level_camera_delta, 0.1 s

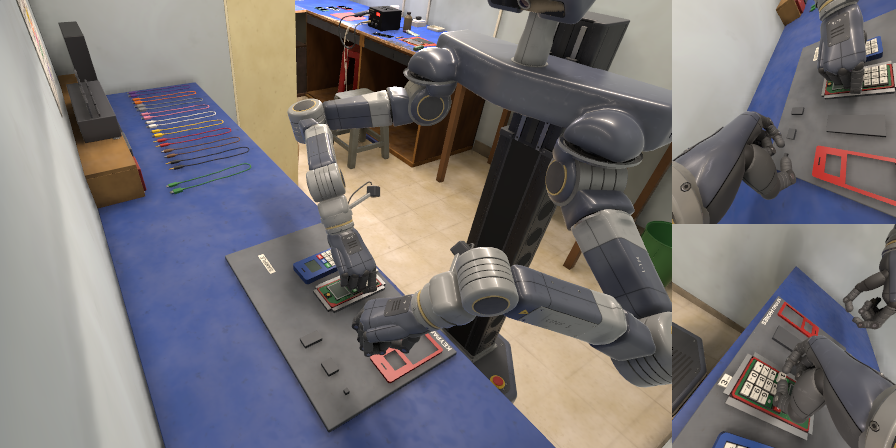R 74 643 611, 3 100 3, 51 1 -86, 4, tips 17 33 106, 18 59 108, 6 45 63, -10 42 56, -22 41 51. L 100 569 407, 0 100 0, 95 0 -31, 7, tips 18 -31 106, 18 -63 107, 7 -43 74, -10 -40 66, -22 -39 60. Base. Camera 673, 3 61 79, 100 -4 0

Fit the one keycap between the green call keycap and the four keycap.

R501502500500500500497t500505498i501496498m500500500r500500500l501499501 L500500500t500500501i500500500m500500500r500500500l500500499
